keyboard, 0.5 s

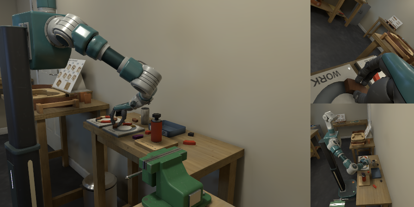R -207 395 1284, -29 95 9, -92 -30 26, 14, tips 15 32 124, 23 59 124, 6 63 125, -10 43 56, -22 42 51. Camera 432, 0 22 98, 100 -1 0

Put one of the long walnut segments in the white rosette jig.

> d1 f1 w3 e4 x14
